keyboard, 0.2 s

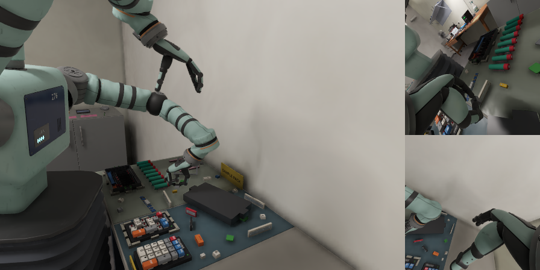R -59 72 614, 0 100 0, 99 0 12, 81, tips 13 -10 103, 18 89 104, 3 90 105. L -80 433 764, 0 100 1, 100 0 1, 5, tips 15 -26 90, 15 -50 92, 6 -37 55. Base. Camera 1297, 1 30 95, 100 -2 0

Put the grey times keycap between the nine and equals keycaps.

L> a14 s46 q9 x5
